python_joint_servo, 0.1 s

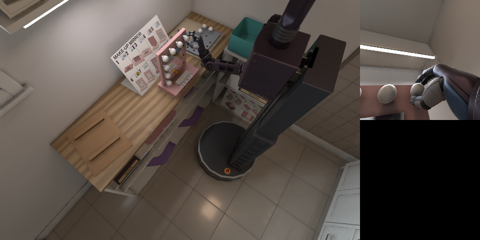R joints -4 12 -14 97 35 48 5, 489 -160 1080, 96 22 20, -7 -50 86, 27, tips 13 19 104, 20 57 105, 6 59 105, -9 36 47, -18 35 43. Torso joints 780. Base. Camera 74 592 1817, 24 -36 -90, -87 -50 -4
arm.servo_j([-0.067, 0.217, -0.243, 1.687, 0.619, 0.844, 0.081])
arm.gripper.move(0.027)
arm.move_thumb(0.013, 0.019, 0.104)
arm.move_index(0.020, 0.057, 0.105)
arm.move_middle(0.006, 0.059, 0.105)
arm.move_ring(-0.009, 0.036, 0.047)
arm.move_little(-0.018, 0.035, 0.043)
torso.move(0.780)
base.move(0.000, 0.000, 0.000)

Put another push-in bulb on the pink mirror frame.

arm.gripper.move(0.012)
arm.move_thumb(0.014, 0.035, 0.100)
arm.move_index(0.020, 0.049, 0.103)
arm.move_middle(0.005, 0.052, 0.103)
